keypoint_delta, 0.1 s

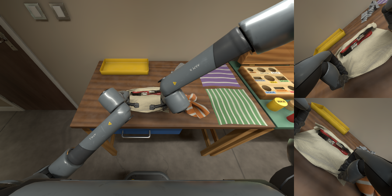R 91 520 344, 0 100 1, -1 -1 100, 0, tips 16 36 124, 24 48 124, 6 48 125, -13 47 121. L -112 520 352, 0 100 0, 0 0 -100, 0, tips 17 -32 122, 23 -46 123, 6 -43 123, -13 -48 121. Base. Head 0 52. Camera 1415, 0 79 62, 100 0 0

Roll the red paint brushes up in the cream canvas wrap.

R500498501t505533485i499484492m500491495r500500500 L500498501t502477491i499514493m500504497r500499500 B500500500 E501500
